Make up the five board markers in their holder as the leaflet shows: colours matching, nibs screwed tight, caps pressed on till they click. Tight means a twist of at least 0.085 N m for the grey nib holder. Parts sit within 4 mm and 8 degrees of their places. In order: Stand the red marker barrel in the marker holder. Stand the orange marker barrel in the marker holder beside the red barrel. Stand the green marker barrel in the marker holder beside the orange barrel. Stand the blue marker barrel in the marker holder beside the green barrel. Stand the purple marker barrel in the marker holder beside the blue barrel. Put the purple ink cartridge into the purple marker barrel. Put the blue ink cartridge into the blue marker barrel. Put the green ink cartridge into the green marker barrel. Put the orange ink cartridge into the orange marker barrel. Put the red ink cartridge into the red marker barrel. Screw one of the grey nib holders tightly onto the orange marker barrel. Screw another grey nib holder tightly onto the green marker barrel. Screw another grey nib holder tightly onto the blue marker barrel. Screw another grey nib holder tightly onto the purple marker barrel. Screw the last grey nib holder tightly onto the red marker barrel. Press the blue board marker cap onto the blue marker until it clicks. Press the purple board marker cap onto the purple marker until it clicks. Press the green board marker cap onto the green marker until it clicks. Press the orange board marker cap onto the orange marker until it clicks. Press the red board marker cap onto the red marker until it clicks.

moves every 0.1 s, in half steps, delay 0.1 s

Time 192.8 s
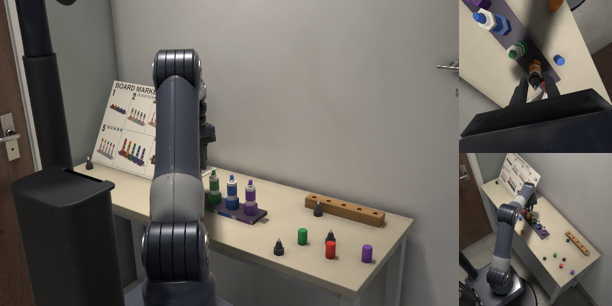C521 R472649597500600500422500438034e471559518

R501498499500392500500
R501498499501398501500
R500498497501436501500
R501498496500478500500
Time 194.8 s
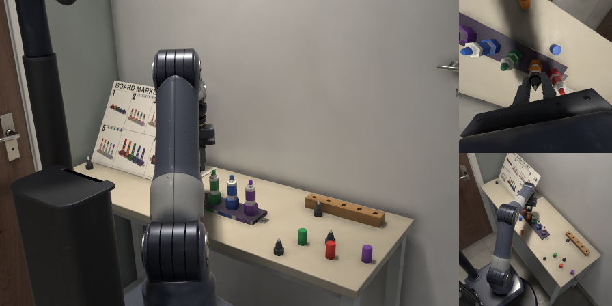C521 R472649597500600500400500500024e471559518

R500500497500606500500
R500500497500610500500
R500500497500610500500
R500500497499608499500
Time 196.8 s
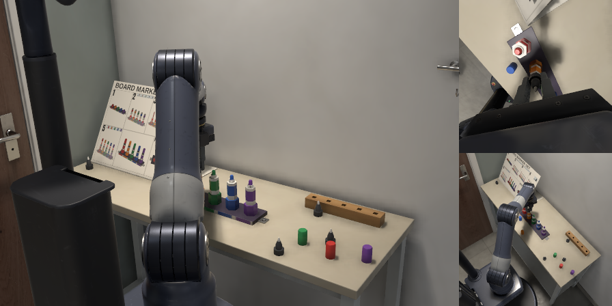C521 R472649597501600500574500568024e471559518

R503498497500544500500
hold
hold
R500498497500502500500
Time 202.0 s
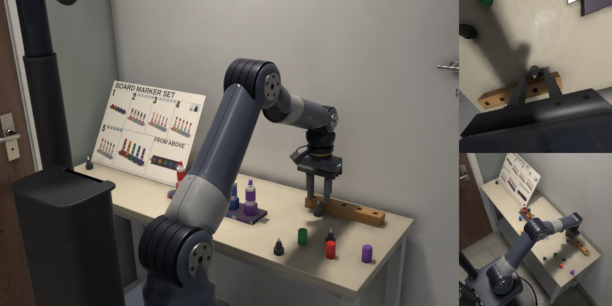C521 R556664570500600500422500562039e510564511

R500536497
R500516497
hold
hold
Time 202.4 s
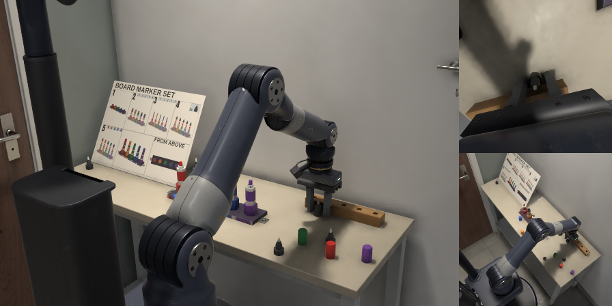C521 R557672569500600500422500562039e512567513

R499498499500500500462
hold
hold
hold
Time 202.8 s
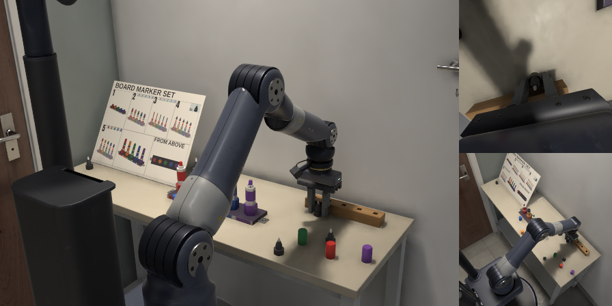C521 R556672569500600500422500562025e512567513

hold
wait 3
R500482497
R499466499500498500500
R493460499500490500500
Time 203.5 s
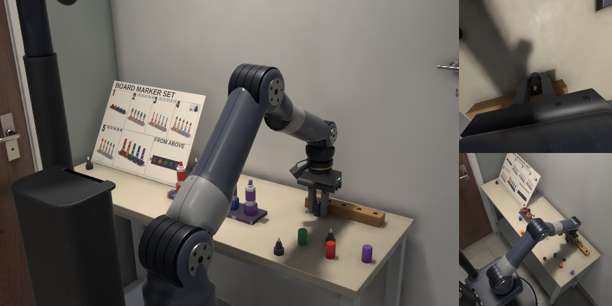C521 R556671569500600500422500562024e512567513

R485462502500480500500
R468466506500458500500
R452472511500436500500
R437472513500416500500
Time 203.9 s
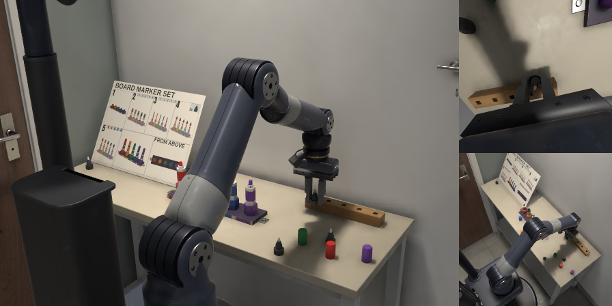C521 R553663570501600500412500547024e508563511

R429468516500402500500
R426466516500396500500
R423466517499394501500
R424464518499394501500
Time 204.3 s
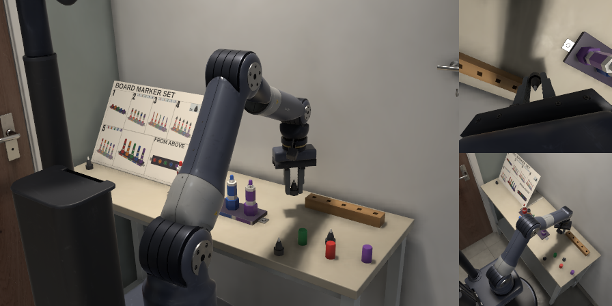C521 R538657574501600500402501479024e499558509

R424466518499394501500
R426466516501394501500
R424464518501394501500
R426466516499396501500
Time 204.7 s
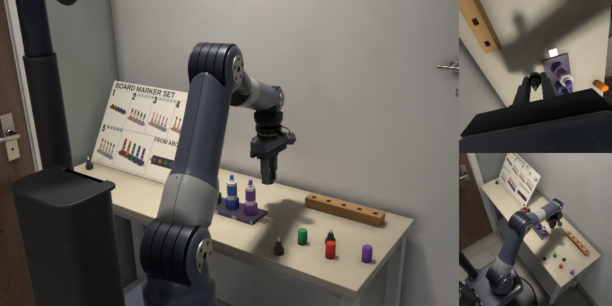C521 R523650578501600500439500420024e491554508

R424466518499394501500
R426466516501394501500
R426466516501396501500
R427466518499398501500
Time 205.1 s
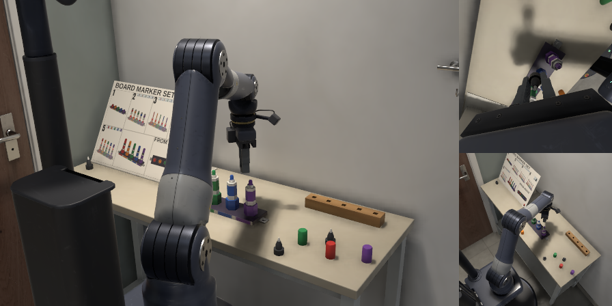C521 R505642583501600500525500403024e483551506

R430468518499400501500
R441474514501414501500
R455484508501436501500
R471502506500456500500
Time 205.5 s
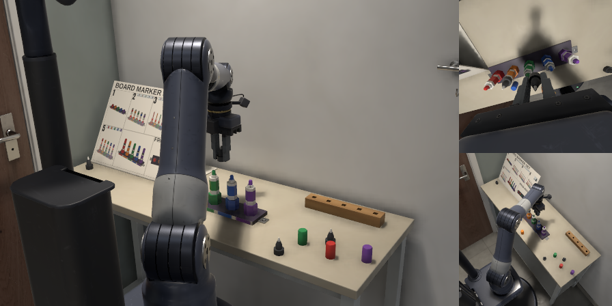C521 R491636586501600500579499439024e477551506

R480522504500470500500
R492534500500486503500
R499532499501496501500
R501518499
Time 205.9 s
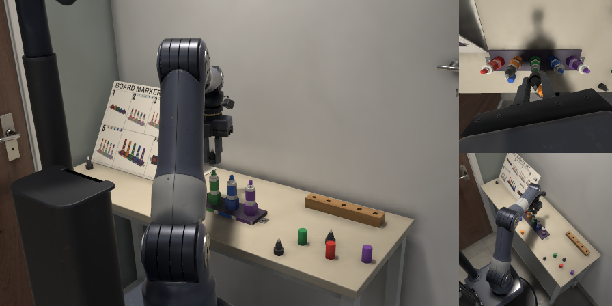C521 R485639588500600500594500466024e476552508

R500506497500500500500
hold
hold
hold
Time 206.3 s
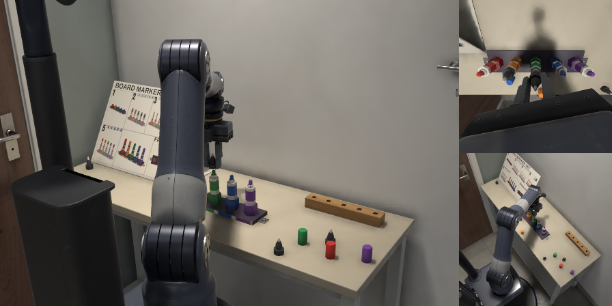C521 R485642588500600500594500466024e476552509

hold
hold
hold
hold
R503498497
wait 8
R501508499
R500516497
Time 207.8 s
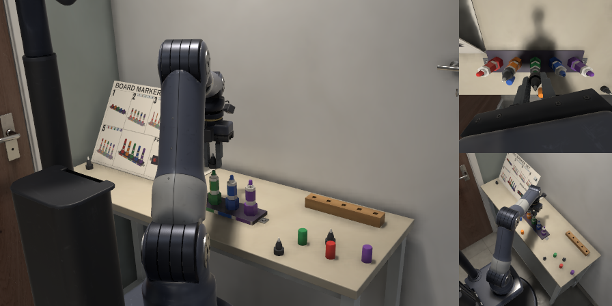C521 R485642588500600500594500466024e476552509

R500522497
R500522497
R501522499
R501516499501508499500
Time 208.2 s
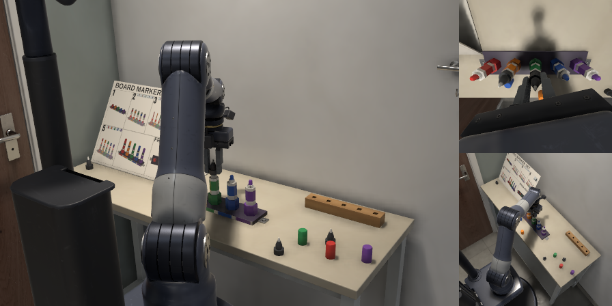C521 R485647588500600500594500466024e476553510

R501510499501546499500
R500506497500588500500
R501506499500608500500
R501506499500610500500
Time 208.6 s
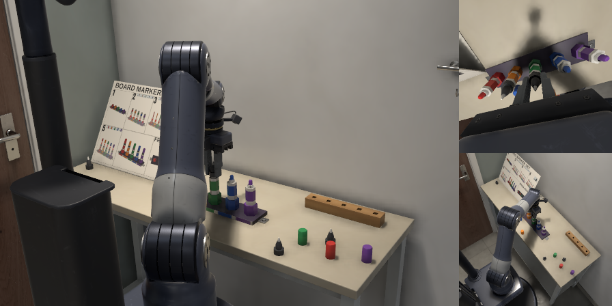C521 R485648588501600500571500429024e476553511

R501506499500612500500
R500506500500612500500
R500506500500612500500
R501504499500610500500
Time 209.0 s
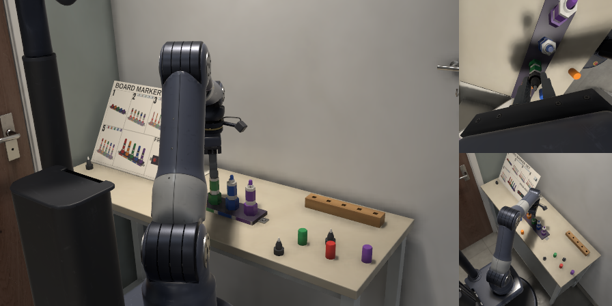C521 R485648588500600500495500400024e476554511

R501504499500612500500
R501504499500612500500
R501504499500612500500
R501504499500612500500
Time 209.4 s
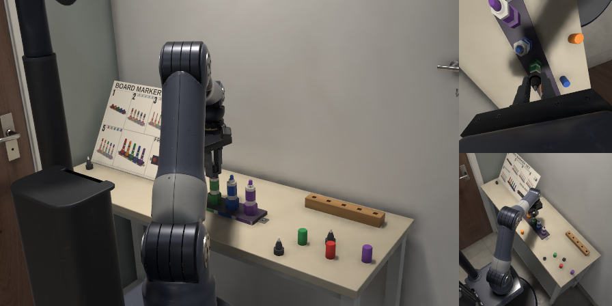C521 R485648588500600500423500437024e476554511

R501504499500612500500
R501504499500612500500
R501504499500612500500
R501504499500612500500
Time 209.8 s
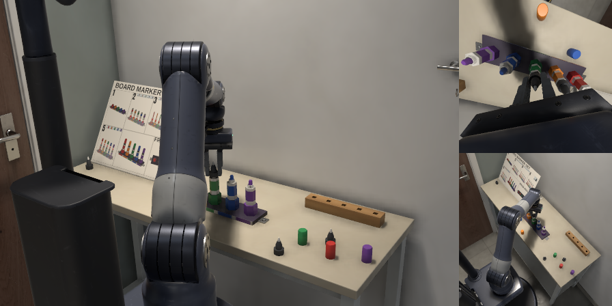C521 R485649588500600500401500515024e476554511

R500504497501614499500
R500504497501612499500
R501504499500612500500
R501504499500612500500
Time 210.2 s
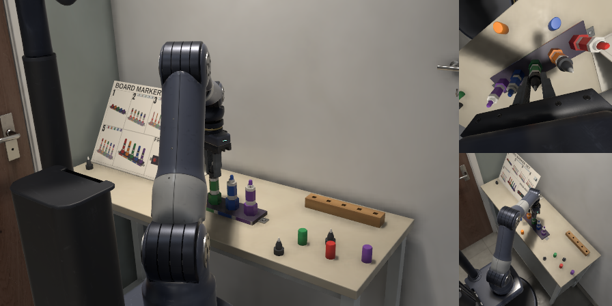C521 R485649588501600500445500583024e476554511

R501504499500614500500
R500504497501612499500
R500504497501612499500
R500504497501612501500
